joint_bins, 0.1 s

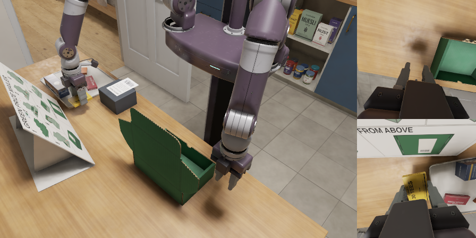R joints 22 56 12 88 -1 24 -18, 464 -351 893, -1 -1 -100, -5 -100 1, 54. L joints 22 37 19 101 -1 22 -22, 418 330 955, 0 0 -100, -1 -100 0, 34. Torso joints 809. Base. Camera 864 532 1617, -55 -48 -68, -68 73 3

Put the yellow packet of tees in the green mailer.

117 121 130 135 128 127 139 118 128 128 128 128 128 128 128 92 128 128 128 128
